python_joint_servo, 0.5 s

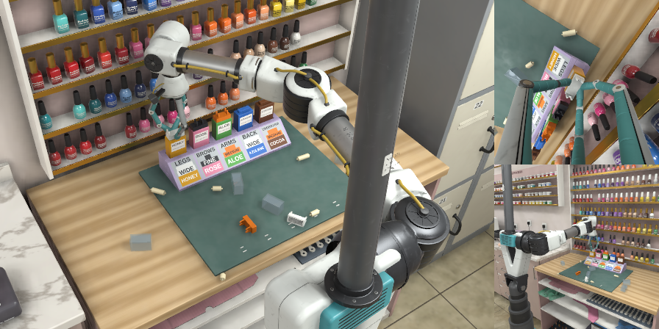R joints 103 14 -99 52 99 -88 42, 777 -132 133, 2 1 -100, 100 -8 2, 13, tips 0 -17 196, 4 10 195, -3 10 194. Torso joints 289. Base. Camera -329 477 1192, 58 -45 -68, -59 -81 4
arm.servo_j([1.793, 0.252, -1.722, 0.906, 1.735, -1.537, 0.726])
arm.gripper.move(0.013)
arm.move_thumb(0.000, -0.017, 0.196)
arm.move_index(0.004, 0.010, 0.195)
arm.move_middle(-0.003, 0.010, 0.194)
torso.move(0.289)
base.move(0.000, 0.000, 0.000)

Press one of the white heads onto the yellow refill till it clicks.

arm.servo_j([1.796, 0.261, -1.722, 0.929, 1.731, -1.535, 0.739])
arm.gripper.move(0.018)
arm.move_thumb(0.000, -0.019, 0.196)
arm.move_index(0.007, 0.012, 0.195)
arm.move_middle(-0.005, 0.012, 0.195)
